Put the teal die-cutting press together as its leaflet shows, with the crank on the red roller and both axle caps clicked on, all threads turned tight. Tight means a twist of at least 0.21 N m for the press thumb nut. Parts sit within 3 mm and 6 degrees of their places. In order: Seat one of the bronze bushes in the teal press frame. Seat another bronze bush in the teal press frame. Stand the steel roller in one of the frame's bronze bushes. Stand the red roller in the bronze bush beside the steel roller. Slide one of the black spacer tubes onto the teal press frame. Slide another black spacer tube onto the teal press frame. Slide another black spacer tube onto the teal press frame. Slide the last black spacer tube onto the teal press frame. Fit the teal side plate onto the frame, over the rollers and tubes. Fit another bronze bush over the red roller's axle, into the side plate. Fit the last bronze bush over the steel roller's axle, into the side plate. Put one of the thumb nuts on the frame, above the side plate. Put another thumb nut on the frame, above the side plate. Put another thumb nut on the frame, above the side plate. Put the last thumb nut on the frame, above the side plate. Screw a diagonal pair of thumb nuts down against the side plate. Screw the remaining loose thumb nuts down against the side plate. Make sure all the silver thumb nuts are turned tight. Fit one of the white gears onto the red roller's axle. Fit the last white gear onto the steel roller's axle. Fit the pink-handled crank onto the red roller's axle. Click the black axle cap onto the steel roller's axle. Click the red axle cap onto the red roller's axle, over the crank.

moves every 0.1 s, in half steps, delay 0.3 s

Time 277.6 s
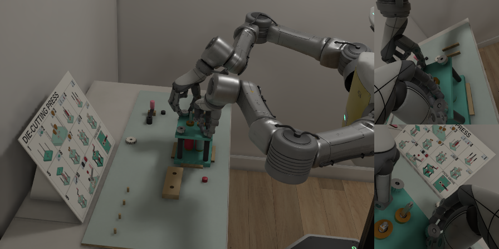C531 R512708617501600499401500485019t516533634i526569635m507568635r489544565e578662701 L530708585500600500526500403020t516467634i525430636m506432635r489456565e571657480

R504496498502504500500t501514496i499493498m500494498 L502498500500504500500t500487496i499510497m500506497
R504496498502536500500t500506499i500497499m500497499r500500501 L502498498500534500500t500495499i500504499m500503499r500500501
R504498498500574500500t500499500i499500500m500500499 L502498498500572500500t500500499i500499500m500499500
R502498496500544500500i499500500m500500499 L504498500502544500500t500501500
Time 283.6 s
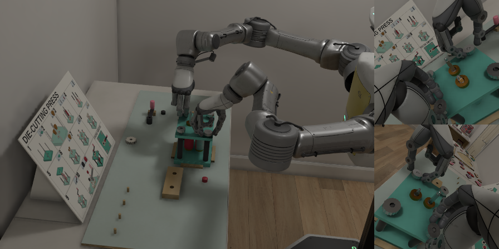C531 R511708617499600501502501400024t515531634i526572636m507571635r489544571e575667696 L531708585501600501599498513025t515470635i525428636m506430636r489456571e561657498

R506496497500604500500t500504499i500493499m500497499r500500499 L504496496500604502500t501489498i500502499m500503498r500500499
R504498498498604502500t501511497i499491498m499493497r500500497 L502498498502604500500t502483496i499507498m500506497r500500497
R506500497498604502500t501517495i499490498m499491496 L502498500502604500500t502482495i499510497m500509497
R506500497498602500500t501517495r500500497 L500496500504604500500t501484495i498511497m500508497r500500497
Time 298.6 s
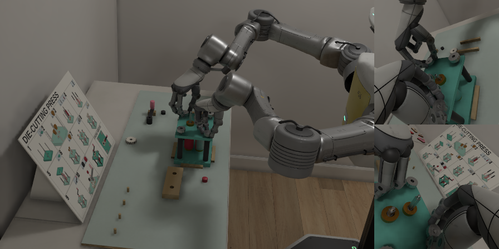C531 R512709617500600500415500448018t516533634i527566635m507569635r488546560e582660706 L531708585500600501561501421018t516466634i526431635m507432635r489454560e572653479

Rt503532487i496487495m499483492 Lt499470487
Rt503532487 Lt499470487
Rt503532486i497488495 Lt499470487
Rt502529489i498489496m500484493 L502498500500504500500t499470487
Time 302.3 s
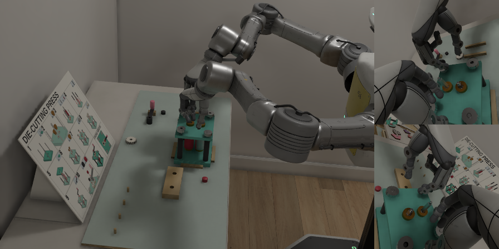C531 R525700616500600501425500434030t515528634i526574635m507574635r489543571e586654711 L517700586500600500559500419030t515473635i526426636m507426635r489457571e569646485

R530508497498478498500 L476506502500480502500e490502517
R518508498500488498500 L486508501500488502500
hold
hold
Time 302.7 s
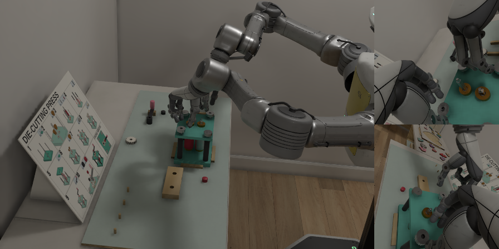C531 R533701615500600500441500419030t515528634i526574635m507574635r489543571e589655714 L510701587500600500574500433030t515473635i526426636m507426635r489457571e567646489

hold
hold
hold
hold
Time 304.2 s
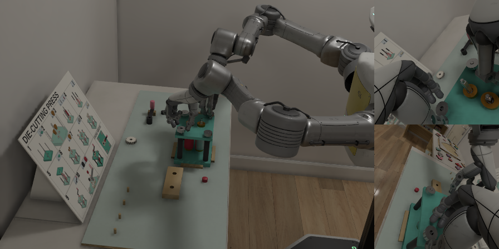C531 R533706615500600500462500407030t515528634i526574635m507574635r489543571e588659713 L509705588500600500588499452030t515473635i526426636m507426635r489457571e565649492

R500500500500420500500t501505500i500492500 L502500502498422500500i500505500
R502498500500482500500t501505500i500496500m500495500 L500496502498484502500t501495500i500506500m500505500
R502498500502564498500t500501500i500501500m500499500e525472528 L502498500498562500500t501495498i500502499m500501499e516508456
R506496499502602500500t501507498i499498499m500498499r500500499 L506496495500602500500t501488496i499503498m500503498r500500498
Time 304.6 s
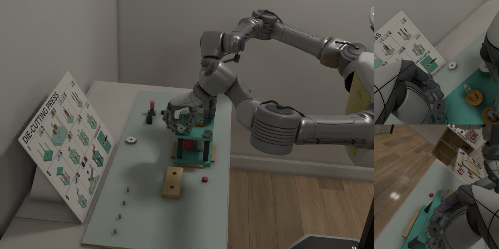C531 R533708615500600500503500400024t515531634i525572635m507571635r489543571e582664707 L510707588501600500600499493024t515469635i526429636m507429635r489457571e561648501

R506496499500604502500t501512496i499493498m500495497r500500497 L504498496500606500500t502482494i499506497m500506497r500500497
R504498498498600502500t501516495i499490497m500491496e509518513 L498498496502602500500t501484496i498509498m500509497r500500497
R504498498498598502500t501515495r500500497 L498496496502598500500t501485496r500500497
R504498498498596502500t501515496r500500497 L496496496502596500500t501485496r500500497
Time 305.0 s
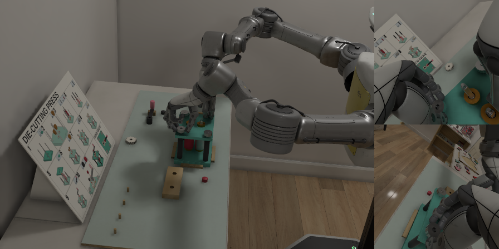C531 R533708615501600501462501407021t516533634i526571635m507570636r489543571e588657713 L510708588501600499588499453021t516467634i526431635m507429635r489457570e565650492

R504498496500596502500t501515496i498491498r500500497 L496496496502594500500t501484495i499507498r500500497e480548520
R502496496500596502500t501511497i498493499m500494498 L496496498504596500500t501488497i499505498m500506498
R502498496500602502500t500504499i500498499m500498499r500500501 L496498498504604500500t500496499i500502499m500502499r500500501
R502496496500594502500t500500499i501501500m500501500r500500502 L498496500502596500500t500501500i499500500m500499500r500500502
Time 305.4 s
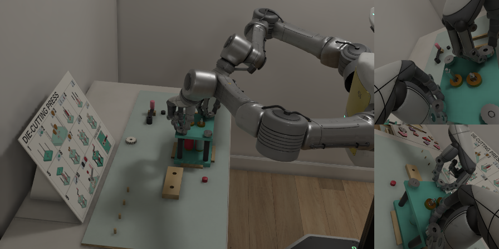C531 R534708615501600500411501455019t516534634i526570635m507569635r489543566e585661710 L510707588500600498536498407020t516467634i526432635m507430635r489457566e564653491

R502496496502522502500 L500496502502522500500
R502496498502440502500t500501500i500502500m500501500 L502496502500440500500t500501500i499500500m500499500e520474460
R504496502500402502500t500501500m500502500 L504496500500402500500t500501500m500498500
R504496504498398502500t500499500i500503500m500503500 L504496500500398502500t500503500i500498500m500496500
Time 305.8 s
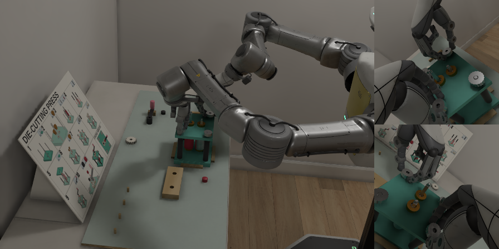C531 R533708614501600499401501517023t515531634i527570635m507570635r489543567e578661700 L509708588500600499472499404023t515469634i526430636m507429635r489457566e559661500

R500496504498402502500t500499500i500501500e539498549 L502496502502402502500i500498499m500497500
R498498502498404500500 L504498502502406502500m500499500e509494485
R498496500496404500500t500499500r500500501 L504498502502406502500i500499500m500501500r500500501e494522503
R498496500496402500500t500499500i499500500r500500502 L502500500500402504500r500500503
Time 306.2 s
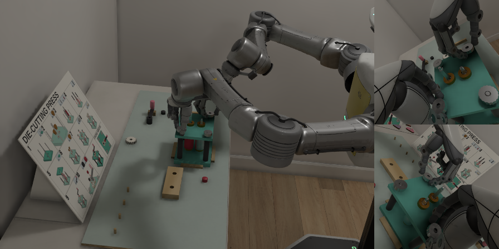C531 R534708615501600501413501451026t515530634i527573635m507573635r489543567e586662712 L509707587501600498539498408028t515471634i525428636m507426635r489457567e565651490

R498494502498400500500t500502500i499499500m500498500r500500504 L502496502500398504500t500497500i500501500m500501500r500500505
R500496500498394498500t501504500i499496500m500496500 L502498504500392502500t501495500i500505500m500505500
R502496498498410498500m500496500 L502496504498410502500i500505500r500500502
R502496498498488498500t501504500i500501500m500495500 L502496502496488502500t500499500i500505500m500505500e494496517
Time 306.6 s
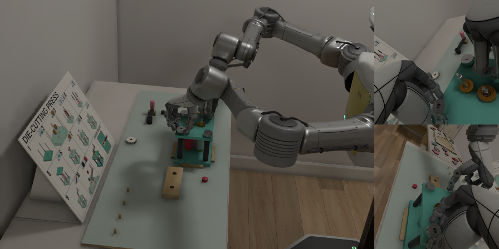C531 R533708615500600501466501406027t515529634i526573635m507573635r489543569e587660712 L509708587501600500590499456029t515472634i525426636m507427635r489457569e563654493

R502498500502568500500t500501500i500499500m500499500 L504498500498568500500m500501500
R506496499502600500500t500507498i499495499m500498499r500500499 L506496495500602500500t501491498i500502499m500503499r500500499
R508496497500604502500t501512496i499490498m499494497r500500497 L502498496500606500500t501485496i499505498m500505497r500500497e523500452
R506498497498602502500t501516495i499490497m499491496e507518509 L500500498502604500500t501483495i499509497m500509496
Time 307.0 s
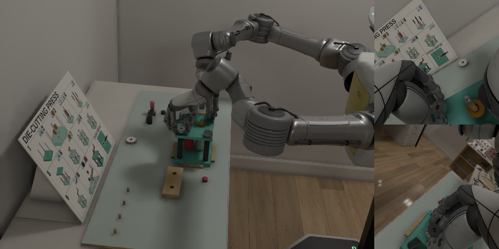C531 R533708615501600500497500400022t516533634i526573636m507570636r489543571e585661710 L509708588501600500599499488023t515470635i525432636m507431636r489457572e562654496

R504498498498600502500t501515496i499492498r500500497 L500498498502600500500t501485495r500500497
R504498498498600502500t501516495i498491497r500500497 L498498498502600500500t501485495r500500497
R504496496500600502500t501516495m500494498r500500497 L498496500502600500500t501484495r500500497e477550530
R503498494500602502500t501509498i499494499m500497499r500500499 L500496500504602500500t501490498i499505499m500505499r500500499
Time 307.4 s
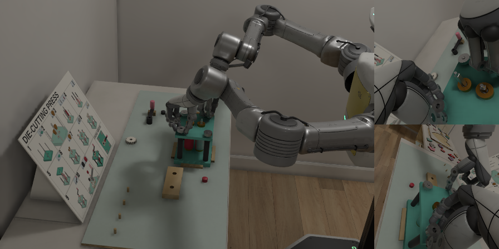C531 R533708615501600501430501429020t516533634i526570635m506569635r489543569e588661713 L509708587501600498564498423020t516467634i526431635m507431635r489457569e565653489

R501498494500606502500t500501500i500499500m500499500r500500502 L500496500504608500500t500498500i500501500m500501500r500500502
R502496496502576502500t500499500i501501500m500501500 L500496502502578500500t500501500i500499500m500499500
R502496496502494502500 L502498502500494498500
R502496498502424502500t500500499i500502500m500501500 L504496500500424500500i500499500m500499500
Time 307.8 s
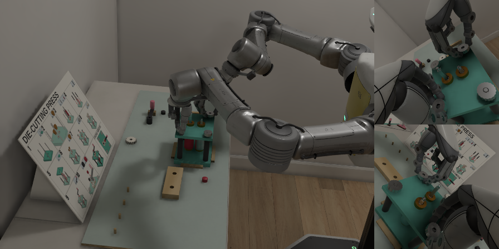C531 R534708615501600499400501495020t516533634i526570635m506568634r489543566e579662702 L509708587500600499495499400020t516467634i526431635m507430635r489457566e560662498

R504496502500400502500i500502500m500501499 L506496499500400502500t500501500i500499500m500498500
R502496504498400502500t500499500i500502500m500502500 L504496502500400502500t500502500i499498500m500498500
R500498502498400500500t500499500m500502499e536492545 L502498502502402502500i499498499m500498499
R498498502498400500500m500501500 L502498502502402502500e503506492
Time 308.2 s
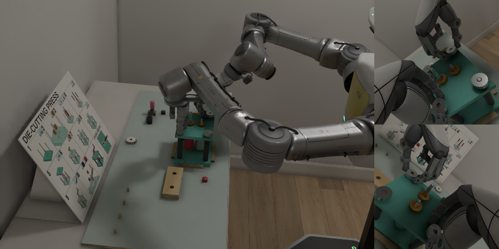C531 R534708614501600501402501481024t515530634i526572635m506570635r489543568e583663708 L509708587500600499509499400024t515469634i527429636m507428635r489457568e563659492

R500496500496400500500t500499500 L504498502502402502500t500501500i500499500r500500501
R498496500496400500500t500499500i499500500m501501501r500500502 L502498502500400502500t500501500r500500502
R498496500498396500500t500502500i499497500m501499501r500500503 L502498502498396502500t500497501i500502501m500502501r500500503
R500496500498392498500t501504501i499495500m501497501r500500503 L502498502498390502500t501496500i500504500m500506501
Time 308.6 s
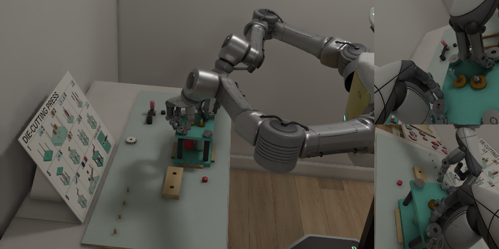C531 R534708615500600501440501420027t515530634i527573635m506572634r489543568e588660714 L509708587502600499573498432028t515471634i526427635m507426635r489457568e564658490

R502494498498438498500m500496500 L502498502498436504500t501495500i500505500m500504500
R502496498500524498500t501504500i500500499m500495500 L500498502498526502500t500499500i500506500m500505500
R504498500502586500500t500501500i500498500m500499500 L504496500498588500500i500505500m499500500
R506498499500604500500t501507498i499494499m500497499r500500499 L504496496500606500500t501492498i499502499m500503499r500500499e526504441
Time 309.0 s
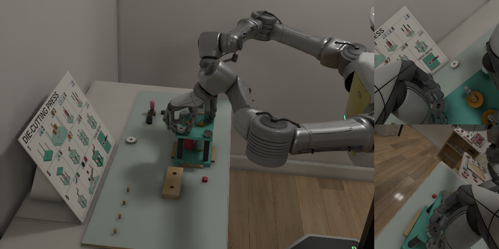C531 R533708615500600500510500400023t515531634i526571636m507571635r489543571e582664707 L509708588501600501600499500024t515469635i526429636m507429636r489457571e560658500

R508498497498604500500t501513496i499491498m500494497r500500497e518500520 L502498498500606500500t501486496i498505498m500506497r500500497
R506498497498604502500t502518494i498490497m499492496e498530500 L500498498502604500500t502482495i498509497m500510496
R504498498498604502500t501517494r500500497 L500498498502604500500t501484495r500500497
R504496496500604502500t501517495m500492497r500500497 L500496498502604500500t501484495i499509497r500500497
